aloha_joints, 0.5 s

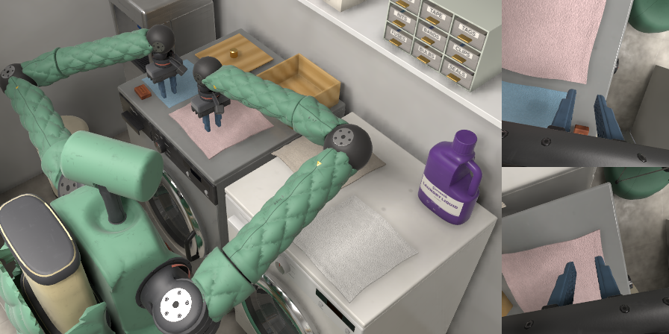R joints 112 2 -91 105 -69 84 15, 515 276 966, 0 0 -100, -100 6 0, 28. L joints 140 89 -118 129 104 -106 -52, 497 499 966, 0 0 -100, -100 6 0, 28. Torso joints 459. Base. Camera -224 -897 2265, 41 54 -73, 78 -62 -2
[2.439, 1.554, -2.056, 2.249, 1.821, -1.857, -0.904, 0.25, 1.960, 0.039, -1.586, 1.828, -1.198, 1.468, 0.255, 0.26, 0.459, 0.000, 0.000, 0.000]

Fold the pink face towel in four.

[2.317, 1.571, -2.104, 2.270, 1.702, -1.733, -0.922, 0.25, 1.906, 0.023, -1.667, 1.907, -1.289, 1.383, 0.337, 0.26, 0.460, 0.000, 0.000, 0.000]
